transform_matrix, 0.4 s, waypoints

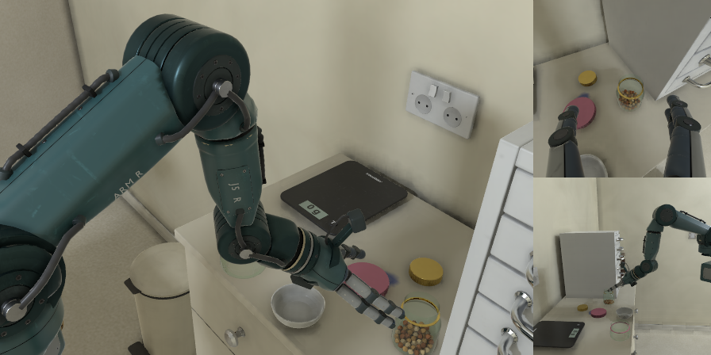R 500 386 123, 77 26 -58, 32 -95 0, 106, tips 0 -63 122, 10 62 123, -10 62 123. Camera 409 -179 681, -9 82 -57, 99 11 0
matrix: 0.548 0.317 0.774 0.500 0.187 -0.948 0.256 0.386 0.815 0.004 -0.580 0.123; gripper: 0.106; thumb: 0.000 -0.063 0.122; index: 0.010 0.062 0.123; middle: -0.010 0.062 0.123

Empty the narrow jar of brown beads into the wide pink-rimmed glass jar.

matrix: 0.430 0.201 0.880 0.515 0.101 -0.980 0.174 0.387 0.897 0.014 -0.442 0.086; gripper: 0.089; thumb: 0.000 -0.046 0.124; index: 0.010 0.049 0.125; middle: -0.010 0.048 0.125
